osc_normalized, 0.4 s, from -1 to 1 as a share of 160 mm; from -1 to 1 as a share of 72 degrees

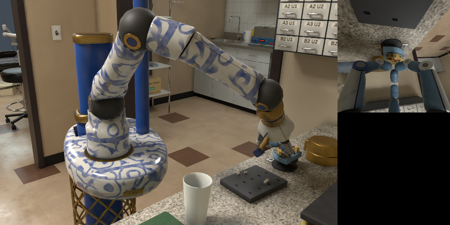R 347 452 85, -34 57 -75, -92 -2 40, 8, tips 0 -13 133, 10 6 132, -10 7 132. Base. Camera 995 -148 463, -88 34 -32, 35 94 1

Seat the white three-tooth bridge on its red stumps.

[-0.040, -0.293, -0.030, -0.322, -0.136, -0.088, 0.74, 0.000, 0.000, 0.000, 0.000, 0.000, 0.000, 0.000, -0.002, -0.004, 0.000, 0.000, 0.000]
